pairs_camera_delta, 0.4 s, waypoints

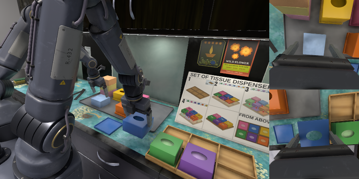R 16 131 637, 13 80 58, 84 22 -50, 100. L -228 24 970, 13 81 57, 83 23 -51, 110. Base. Camera 462, 3 -93 -36

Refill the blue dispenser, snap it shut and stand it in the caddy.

R: position x=+0 y=+0 z=+0 grip=-14 | L: position x=+3 y=+43 z=+13 rotation rx=+0.0 ry=+0.0 rz=-0.1 | base forward=+0 left=+0 turn_left=+0.0
